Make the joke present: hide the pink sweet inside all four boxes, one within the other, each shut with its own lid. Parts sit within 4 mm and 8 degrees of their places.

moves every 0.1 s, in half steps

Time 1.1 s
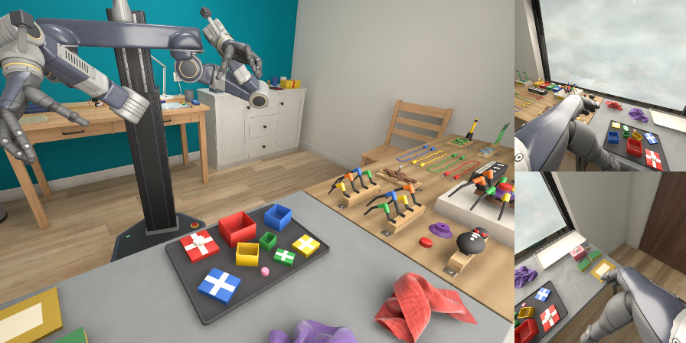C527 R402544369567575497463529412096t515488623i521606624m504606625r487607622l472604602e400547451 L485519448494569428407522529096t515512623i521394624m504394625r487393622l472396602e503547527

R497498500 L496498502
B504500500
B515500500
B529500500
R501506493 B541500500
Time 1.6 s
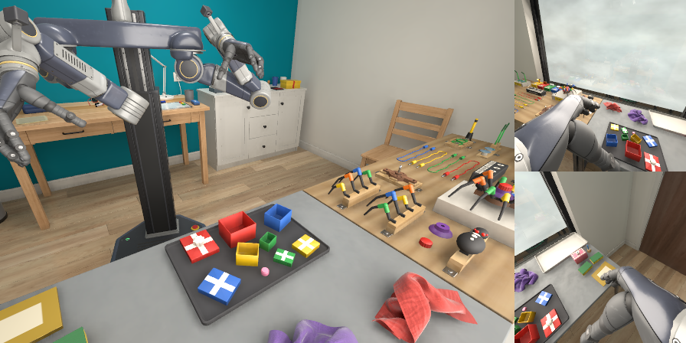C527 R404544362567574496463529412096t515488623i521606624m504606625r487607622l472604602e402547445 L487518441494568427407522529096t515512623i521394624m504394625r487393622l472396602e505547521

B547500499
L501502493 B547500499
B541500500
B530500500
B516500500
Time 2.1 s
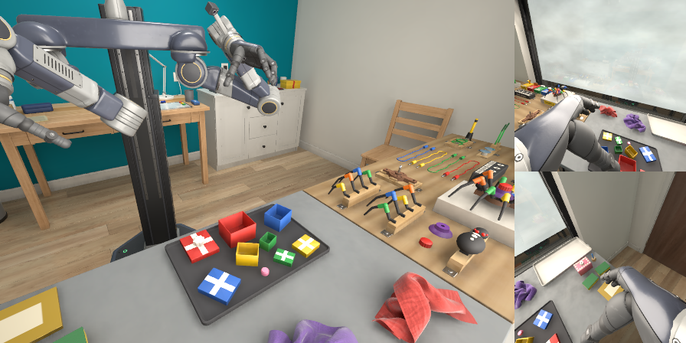C527 R411545339566575497462530412096t515488623i521606624m504606625r487607622l472604602e409547424 L495519418494569428407522529096t515512623i521394624m504394625r487393622l472396602e512547499

hold
hold
hold
hold
hold
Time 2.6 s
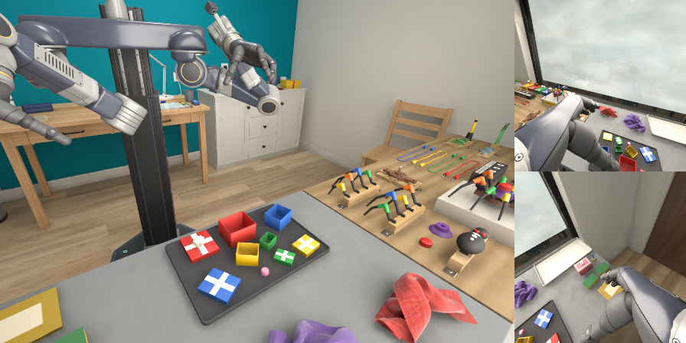C527 R411544341566575497463529412096t515488623i521606624m504606625r487607622l472604602e409547423 L494519419494569428407522529096t515512623i521394624m504394625r487393622l472396602e512547498

hold
hold
hold
hold
hold
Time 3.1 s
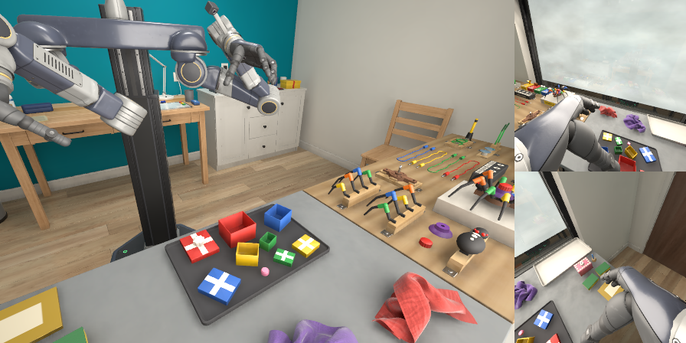C527 R411544340566575496463529412096t515488623i521606624m504606625r487607622l472604602e409547423 L494519419494569428407522529096t515512623i521394624m504394625r487393622l472396602e513547498

Lm500501500
Li498500500m500515500r500508501l500501501
Li496500500m500547485r500538496l502520507
Li495500500m501554465r502562471l505552498
Lm502540454r502552451l507562471
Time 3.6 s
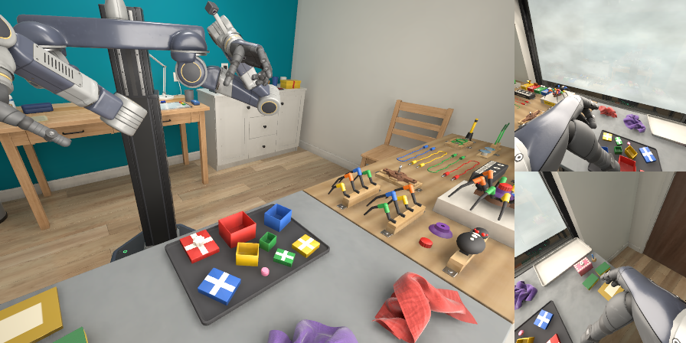C527 R411545340566575497463529412096t515488623i521606624m504606625r487607622l472604602e409547423 L494519419494569428407522529076t515512623i517395624m505447600r488448604l475436606e513547498

Li498500500m502516466r503524452l505539452
Ll502512464
Lm501501494l500499484
hold
L498506493t500492501i500508501r500500499l500500497e497498503
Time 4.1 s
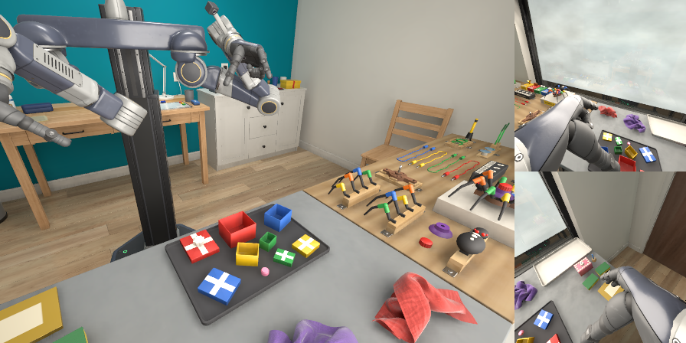C527 R411545340566575497463529412096t515488623i521606624m504606625r487607622l472604602e409547423 L494519419494569428407522529071t515512623i515395624m507456574r490460567l478461561e513547498

L501518480503496500500t500488501i500511501e502490510
L505536463507492501500t500486501i500512501e505484497
L507554444509490502500t500487500i500513500e507496475
L508566432510490503500t500487500i500514500e507508457
L509570428510490503500t500487500i500512500e505512450
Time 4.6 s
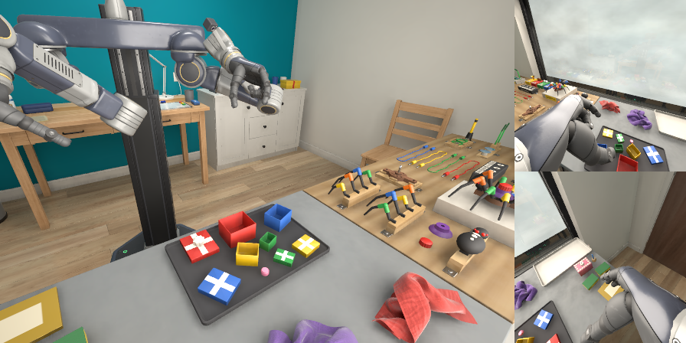C527 R411545340566575496462529412096t515488623i521606624m504606625r487607622l472604602e409547422 L497533405497574433405518524038t515490624i515417625m507456574r490460566l478461560e514546494

L509572428510490503500t500488500i500512500e503512446
L508572429509488502500t500490500i500512500e501514444
L511572429509488502500t500491500i500510500e497516443
L509572428509490502500t500492500i500504500e494514444
L509572428509490505500t500497500i500503500e492514442
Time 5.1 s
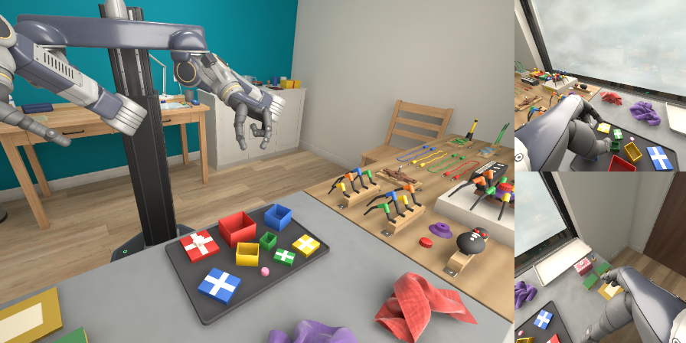C527 R411545340566575496462529412096t515488623i521606624m504606625r487607622l472604602e409547423 L500553385502580440402514516017t515476625i516431625m507456574r490460566l478461560e513550479

L511572429509490505500i499500500e489516440
L511572429509490502500t500495499i500507499r500500499l501499499e481526438
L510574431509490502500t500498500i500501500r500501500l501500500
L510574431509488505500t500494499i501506499r500500499l500500499
L510574431511488506500t500501500i500498500r500500501l500500501
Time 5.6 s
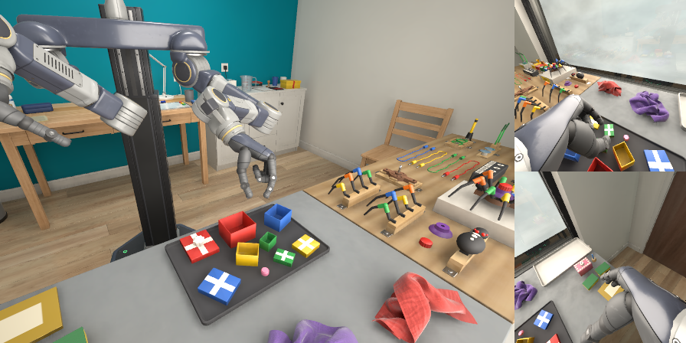C527 R411545340566575496462529412096t515488623i521606624m504606625r487607622l472604602e409547423 L503572367504585447401510508011t515472624i516435625m507456574r490460566l479461559e508555463

L510576431511488506500e473506435
L510576434511486506500e472502433
L509574438511486506500e467500432
L507568447512486507500e463500434
L506556461511486509500e466498444
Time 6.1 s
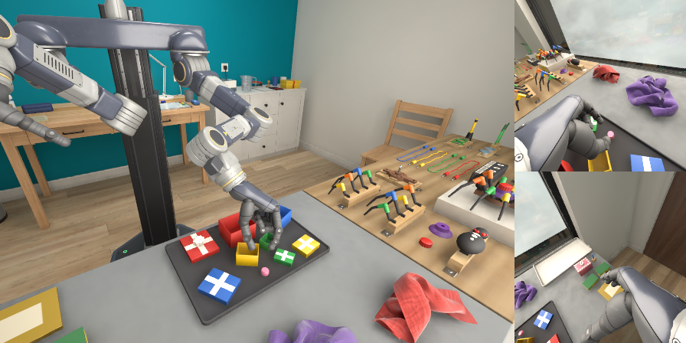C527 R411545340566575496462529412096t515488623i521606624m504606625r487607622l472604602e409547423 L506595349505591459400503495014t515474624i515433625m507456574r490460567l479461560e499556446

L503540477509486508500e471496456
L500522490506490505500
hold
hold
L499498502
hold
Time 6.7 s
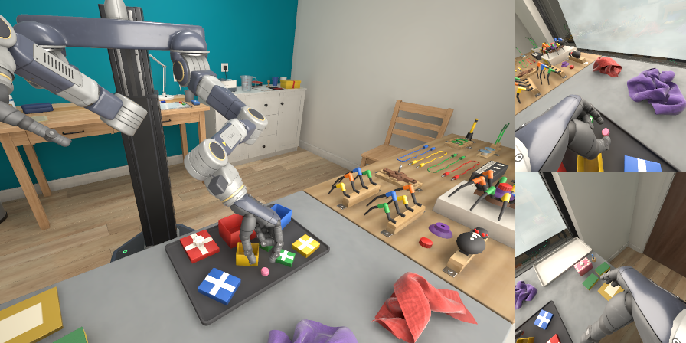C527 R411545340566575496463529412096t515488623i521606624m504606625r487607622l472604602e409547423 L506600347504593463401500490014t515474624i515433625m507456574r490460567l479461560e495556440

L502504501
L506510502500498500500
L507520503
L504530501
L502530501
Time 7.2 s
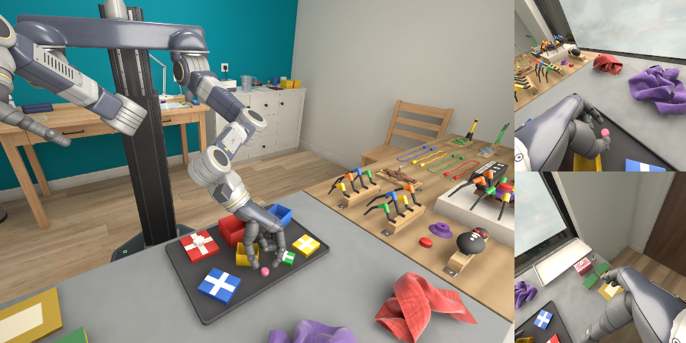C527 R411545340566575497463529412096t515488623i521606624m504606625r487607622l472604602e409547423 L508604347504593463401500489014t515474624i515433625m507456574r490460567l479461560e494558440

L499522502
L499512502
hold
hold
hold
Lt500497500i500502500
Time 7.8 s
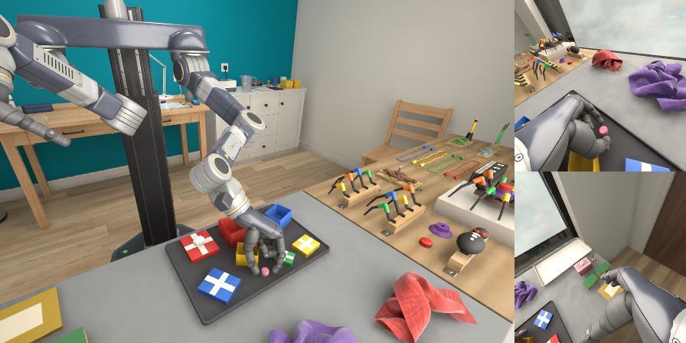C527 R411545340566575497463529412096t515488623i521606624m504606625r487607622l472604602e409547423 L508608347504593463401500489013t515473624i515433625m507456574r490460567l479461560e494559440

Lt500496500i500503500
Li500503500
Lt500496500i500503500
Lt500496500i500503500
Lt500495500i500503500
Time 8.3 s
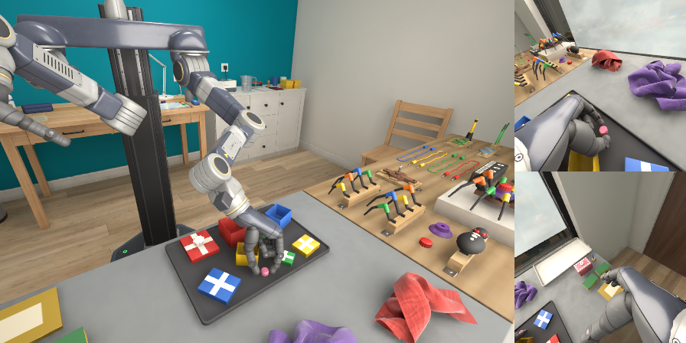C527 R411545340567575496463529412096t515488623i521606624m504606625r487607622l472604602e409547423 L508607347504593463401500489009t515471625i516438625m507456574r490460567l479461560e494559440

Lt500494500i500504501
Lt499494499i500504500
Lt500492499i501505500
Lt500494499i501504499r500500499l500500499
L500500503t500492498i501506498m500500498r500500497l500500497
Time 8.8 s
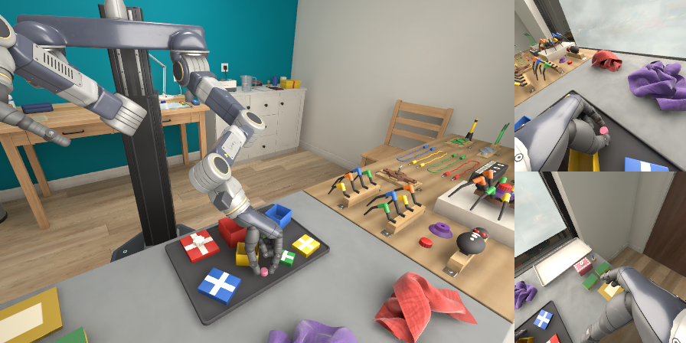C527 R411545340567575497463529412096t515488623i521606624m504606625r487607622l472604602e409547423 L508607347504593463401500489006t515469625i516440626m507456574r490460566l479461560e494559440

L500488503m500500497
L499472504500496500500t500491498i501507498m500500497r500500497l501500497
L497452513500490500500m500500497r500500497l501499498e509480495
L497444526501482498500t501493498i501507498m500500497e511478496
L499454540501474498500r500499498l500499499e507486498
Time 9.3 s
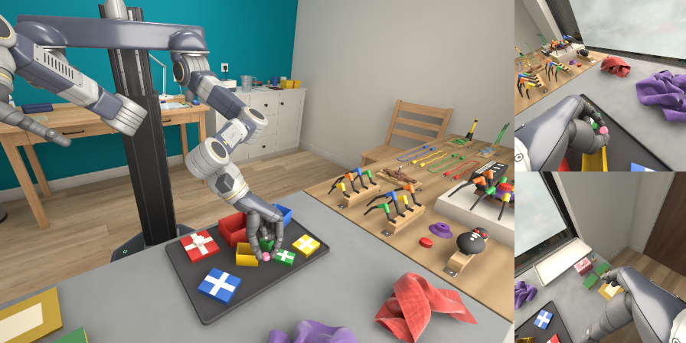C527 R411545340566575497463529412096t515488623i521606624m504606625r487607622l472604602e409547423 L509599350507593463402500481005t515468625i516440626m507456569r490460562l479460556e496556440

L498472547500468500500
L498488550500466500500
L497500552500466500500
L497508549500466500500
L496514546501468498500
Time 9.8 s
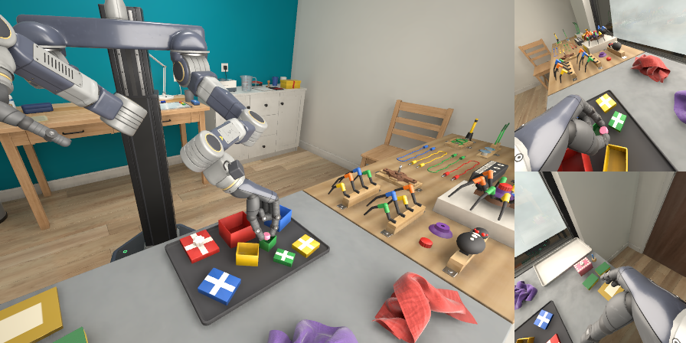C527 R411545340566575497463529412096t515488623i521606624m504606625r487607622l472604602e409547423 L509597364519593467414500449005t515469625i516440626m507456568r490459561l479460555e495558441

L498516534501476498500
L498516522500484500500
L498510512
hold
hold
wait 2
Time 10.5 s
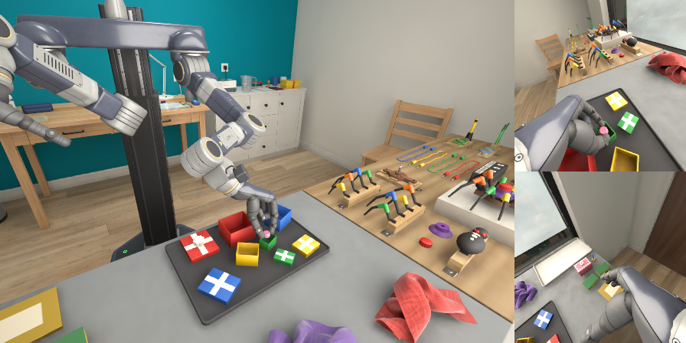C527 R411545340566575497463529412096t515488623i521606624m504606625r487607622l472604602e409547423 L509600368522593470419500441005t515469625i516440626m507456568r490459561l479460555e494561442

hold
L496496502
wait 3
L499500502
L500502500
L500502500
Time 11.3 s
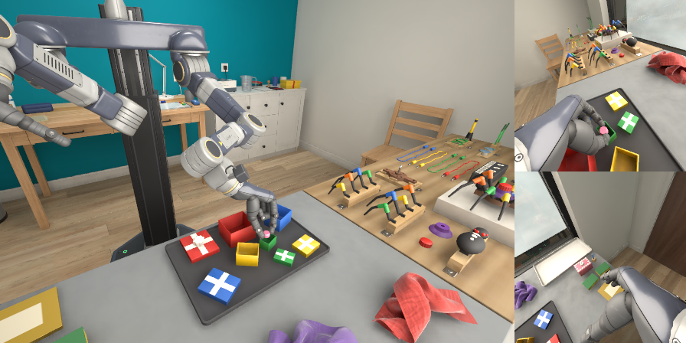C527 R411545340566575497463529412096t515488623i521606624m504606625r487607622l472604602e409547423 L509600368522593470419500441005t515469625i516440626m507456568r490459561l479460555e494561442

L497502500
L497502500
L499502502
hold
hold
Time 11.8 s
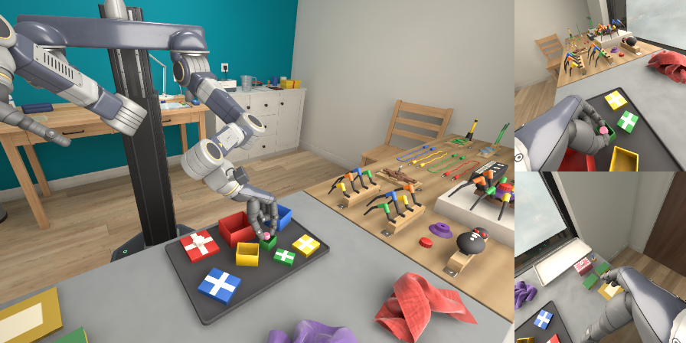C527 R411545340566575497463529412096t515488623i521606624m504606625r487607622l472604602e409547423 L510601368522593470419500441005t515469625i516440626m507456568r490459561l479460555e494561442

hold
Lt501496499i500503499
Lt500501500i500501500
Lt500502500i500499500
Lt500503500i500497500
Lt500503500i500496500
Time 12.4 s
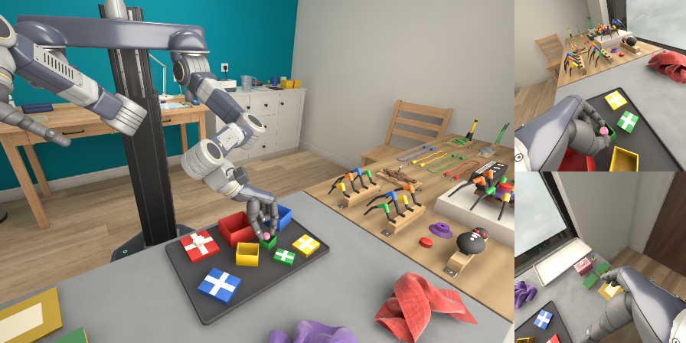C527 R411545340566575497463529412096t515488623i521606624m504606625r487607622l472604602e409547423 L510601368522593470419500441008t515471625i516439626m507456568r490459561l479460555e494561442

Lt500506500i500492500m500500502r500500501l500500501
Lt500507500i500491500m500501503r500500502l500501502
Lt500505499i499493499m500501503r500501503l500501503
Lt500502499m499500502r500501503
Lm499500503l500500502
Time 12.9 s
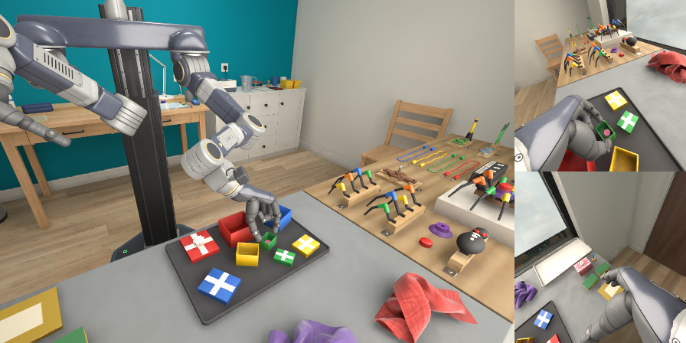C527 R411545340566575497463529412096t515488623i521606624m504606625r487607622l472604602e409547423 L510601368522593470419500441020t515478624i515429625m507457572r491460564l479461558e494561442

L496494502r500500502
L497486500502502501500
L500484500506510505500i500501500
L500486500511520509500e514482501
L500488500515526510500e516480503
